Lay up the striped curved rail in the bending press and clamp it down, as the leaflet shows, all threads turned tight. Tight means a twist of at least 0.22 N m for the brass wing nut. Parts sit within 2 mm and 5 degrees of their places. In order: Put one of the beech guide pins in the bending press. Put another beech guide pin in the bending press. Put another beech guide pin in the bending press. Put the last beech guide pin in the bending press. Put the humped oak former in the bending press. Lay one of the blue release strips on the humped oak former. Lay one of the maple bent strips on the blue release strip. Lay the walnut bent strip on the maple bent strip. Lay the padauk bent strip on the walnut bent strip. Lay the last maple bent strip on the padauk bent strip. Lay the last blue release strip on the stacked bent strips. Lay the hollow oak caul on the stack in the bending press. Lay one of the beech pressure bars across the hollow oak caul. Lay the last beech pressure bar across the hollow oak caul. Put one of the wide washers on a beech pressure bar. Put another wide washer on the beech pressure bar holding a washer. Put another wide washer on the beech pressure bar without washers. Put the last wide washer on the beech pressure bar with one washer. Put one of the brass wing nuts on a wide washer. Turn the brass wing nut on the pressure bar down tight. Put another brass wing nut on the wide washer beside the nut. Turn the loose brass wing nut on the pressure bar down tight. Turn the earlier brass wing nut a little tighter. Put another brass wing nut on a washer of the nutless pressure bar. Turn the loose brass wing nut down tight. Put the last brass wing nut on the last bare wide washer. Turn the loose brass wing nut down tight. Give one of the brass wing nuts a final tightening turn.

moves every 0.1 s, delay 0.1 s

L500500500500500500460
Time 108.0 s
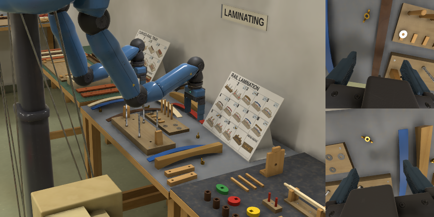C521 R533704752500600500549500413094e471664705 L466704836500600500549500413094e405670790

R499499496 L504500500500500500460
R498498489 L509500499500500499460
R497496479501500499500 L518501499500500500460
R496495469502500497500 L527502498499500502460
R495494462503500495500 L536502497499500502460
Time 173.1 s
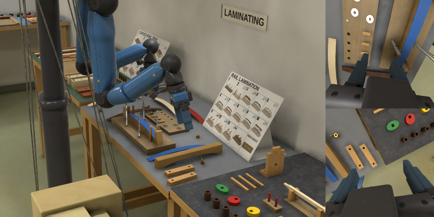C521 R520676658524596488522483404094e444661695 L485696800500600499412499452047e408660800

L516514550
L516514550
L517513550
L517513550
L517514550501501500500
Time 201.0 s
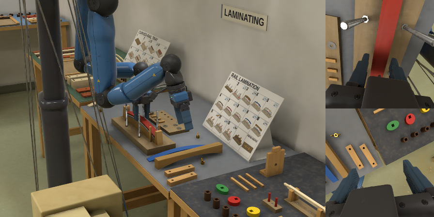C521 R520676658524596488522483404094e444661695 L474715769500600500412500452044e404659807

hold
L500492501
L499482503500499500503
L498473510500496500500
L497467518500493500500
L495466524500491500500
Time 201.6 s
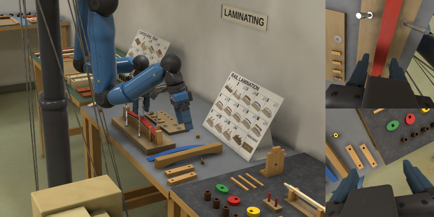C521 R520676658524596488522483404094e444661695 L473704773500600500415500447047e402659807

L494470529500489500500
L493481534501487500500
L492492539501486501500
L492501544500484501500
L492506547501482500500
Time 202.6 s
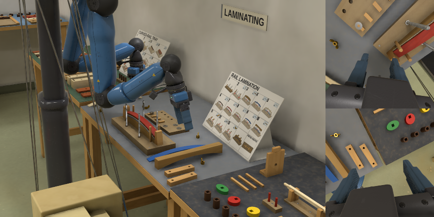C521 R520676658524596488522483404094e444661695 L465699818500600499458499409047e391656792

L491509550501482501500
L489508550502482501500
L487508550502481501500
L484509548501481500500
L480509547501482500500
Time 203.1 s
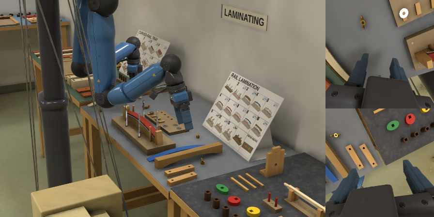C521 R520676658524596488522483404094e444661695 L460704845500600499492499400047e404659787

L477509546501482501500
L475508546501481501500
L473508546501481501500
L473508545500482500500
L475508541500483500500
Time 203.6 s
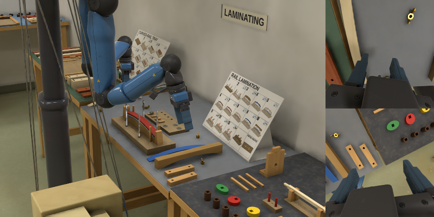C521 R520676658524596488522483404094e444661695 L446708870500600499527499404047e415660796

L478507536501485501500
L484505526501489501500
L490503516501493501500
L495501508
hold
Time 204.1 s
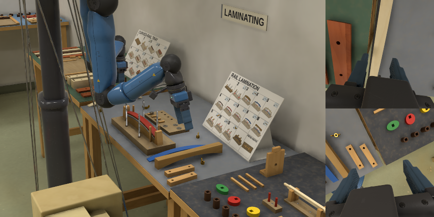C521 R520676658524596488522483404094e444661695 L438711885500600500547500412047e419660807

L499499500500500500500
hold
L500501501
L498506499
L495512497
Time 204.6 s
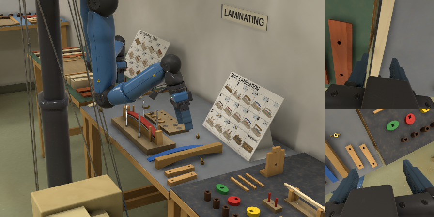C521 R520676658524596488522483404094e444661695 L437712885500600500547500412047e419660807

L491521494
L488529493
L490531494
L494528496
L497522498
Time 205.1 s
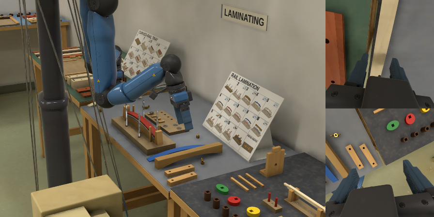C521 R520676658524596488522483404094e444661695 L432726882500600500547500412047e418660804

L499514500
L500506500
hold
hold
L500500500500499500460
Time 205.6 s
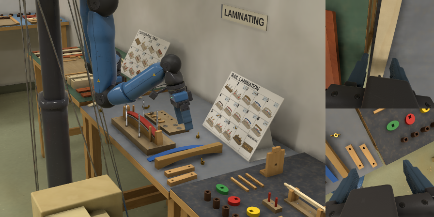C521 R520676658524596488522483404094e444661695 L432731882500600500547500412047e418660804

L500500500500499500460
L500500500500500500460
hold
L500500500500500500460
L500500500500500500471
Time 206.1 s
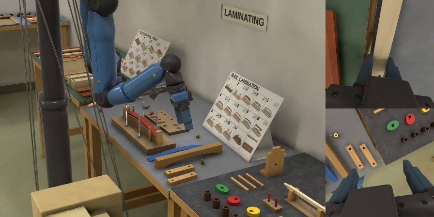C521 R520676658524596488522483404094e444661695 L432731882500600500547500412029e418660804

hold
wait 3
L501493499500501500500
L505486496500502500500
L513484490500505500500
L521485484500508500500
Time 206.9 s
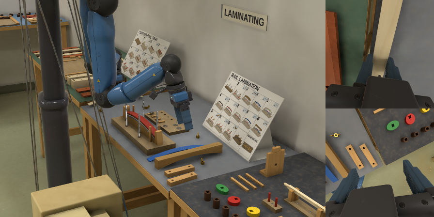C521 R520676658524596488522483404094e444661695 L433728881500600500546500411029e418660803

L529485477500511500500
L536486472500513500500
L539486471500514499500
L539486470499515499500
L537486468499515499500
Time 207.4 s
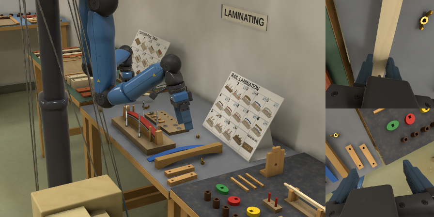C521 R520676658524596488522483404094e444661695 L450720868499600501526501403029e415660796

L533486466499515499500
L527484462499516500500
L521483457500518500500
L516483455500518499500
L510484454499518499500
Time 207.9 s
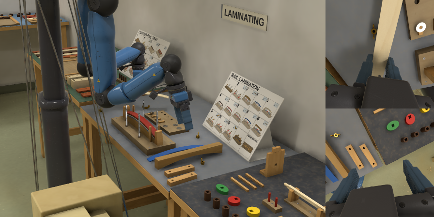C521 R520676658524596488522483404094e444661695 L467710845499600501491501400029e407660792

L506484453499518500500
L504483453499518500500
L504483453499517500500
L504483452499517500500
L504483452499518500500
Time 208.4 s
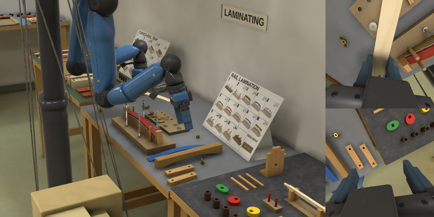C521 R520676658524596488522483404094e444661695 L470701819500600501459501409029e395658794

L504484453499518500500
L504486456499516499500
L504488461498514498500
L504492470498511497500
L503495477499509497500
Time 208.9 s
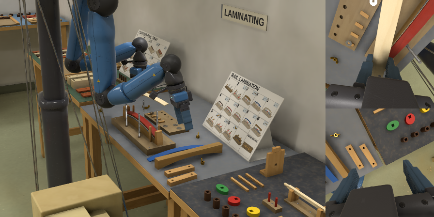C521 R520676658524596488522483404094e444661695 L472693797502600501435502424029e394658802

L502496477499508498500
L503498475499509499500
L503501474499510500500
L502504474499510500500
L501506479500508501500
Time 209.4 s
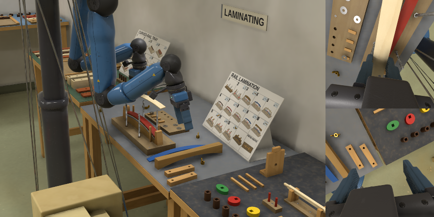C521 R520676658524596488522483404094e444661695 L473692783505600499422503437029e398658806

L501509483501506503500
L501515481501507503500
L501520480500508502500
L501519484500506501500
L501514490500503501500
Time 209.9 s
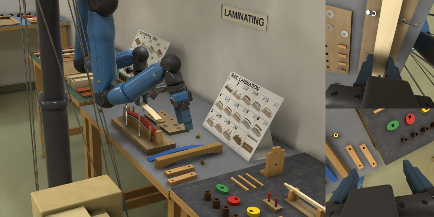C521 R520676658524596488522483404094e444661695 L474699772501600500414501450029e404659807

L500507496
hold
hold
hold
L499505500
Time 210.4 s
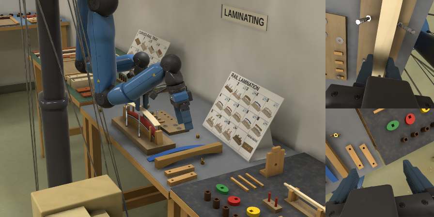C521 R520676658524596488522483404094e444661695 L474703769500600500412500452029e405660807

L499510500
L500512501
L501512500
L500513500
L500513500
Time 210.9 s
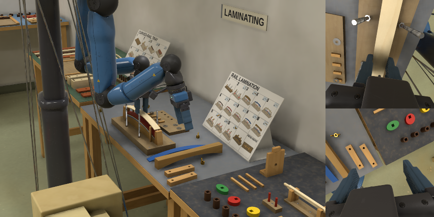C521 R520676658524596488522483404094e444661695 L474708769499600500412500452029e405659807

L500512500
L500510500
L500505500
hold
hold
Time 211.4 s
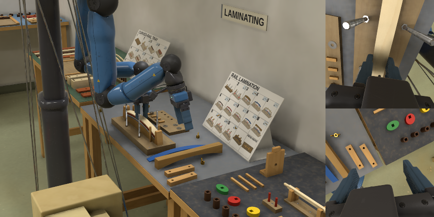C521 R520676658524596488522483404094e444661695 L474714769500600500412500452029e404659807

L500500500500500499515
hold
hold
hold
hold
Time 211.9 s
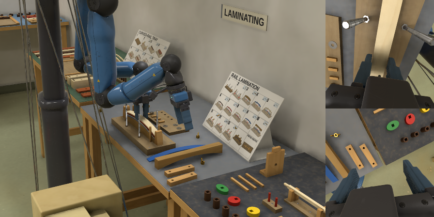C521 R520676658524596488522483404094e444661695 L474714769501600500412501452040e404659808

hold
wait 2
R500503508501499501460 L499492501
R501508517502498502460 L499482503
R502514528503498504460 L499473511500499501500
R502519538504497506460 L498468520500498501500
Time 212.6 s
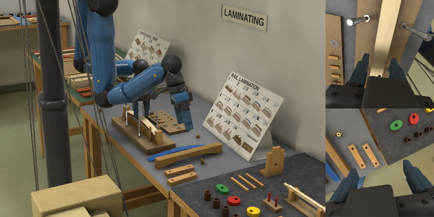C521 R520679663522597491524485404083e442661696 L474709770500600500412500452044e403659807

R502522545504496507471 L498468528500497500500
R502524548504495507500 L497471534500496500500
R502524548504495508500 L496480541500495500500
R502524547503496509500 L496490547501494500500
R503523546502496508500 L495495551501494500500
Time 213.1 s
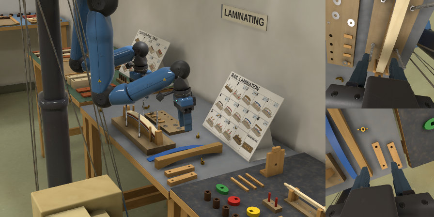C521 R521690686510599498532495406047e441661696 L472695786500600499416500446044e398658805

R504523545501496506500 L495497552501494500500
R504524546501496504500 L496498550501494500500
R505524547501496501500 L497498546502494499500
R505522544501496500500 L498498538502495498500
R504519539501496500500 L498499531502496497500
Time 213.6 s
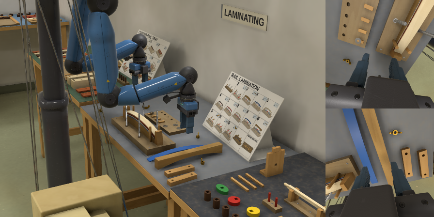C521 R524704712500600499540499408047e447660696 L470693813501600500422501437044e396658795

R503513529 L498499533503496497500
R502508518501499499500 L497498541503495498500
R501504508 L497497548503494498500
R501501502501499500500 L496497553503494499500
L496498555503494499500
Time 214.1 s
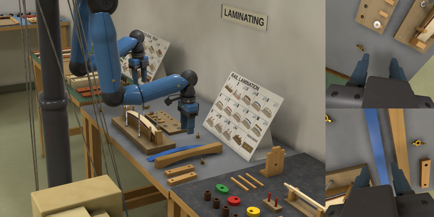C521 R525711725500600500544500410047e450660698 L469692837506600504430507429044e406659791

R501500500500500500500 L496498555503493499500
L496497551502494500500
L496497545502495501500
L497498533502496501500
L498499520501497500500
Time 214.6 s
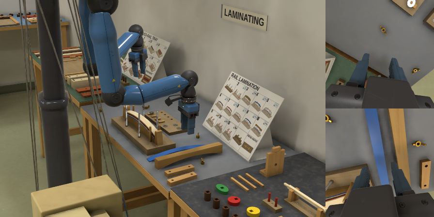C521 R525711725500600500544500410047e450660698 L467690865506600507438509422044e418661802

L499499509
L500499503
hold
hold
R497506499
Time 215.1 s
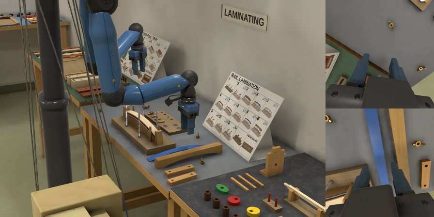C521 R525711725500600500544500410047e450660698 L466690868506600508439510421044e419660803

R494513498
R490521496
R488528494
R490531495
R493529497
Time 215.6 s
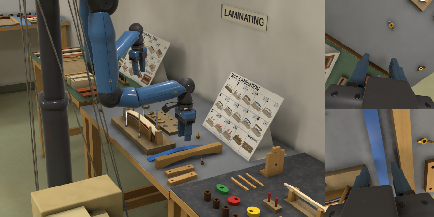C521 R521722723500600500544500410047e445661696 L466690868506599508439510421044e419660803

R496522499
R499514500
R500506500
hold
hold
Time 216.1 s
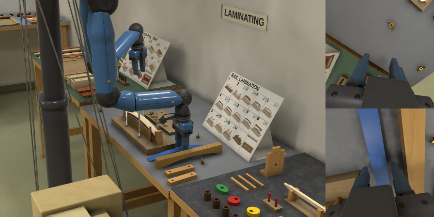C521 R519731723500600500544500410047e445661696 L467690868506600508439510421044e419660803

R500500500500500500460
R500500500500500500460
R500500500500500500460
hold
R500500500500500500460
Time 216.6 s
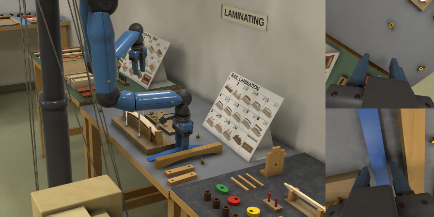C521 R519731723500600500544500410038e445661696 L466690868506599508439510421044e419660803

R500499500500500500469
hold
hold
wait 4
R500493500
R499485501500498500500
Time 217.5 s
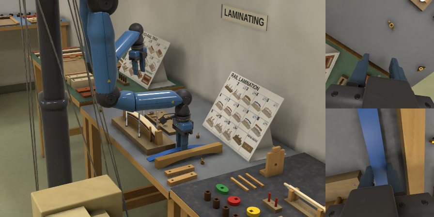C521 R519730723500600500544500410029e445661696 L466690868506599508439510421044e419660803

R497476502500494500500
R495468504500490500500
R493463506500487500500
R492461507500484501500
R493460507500483501500
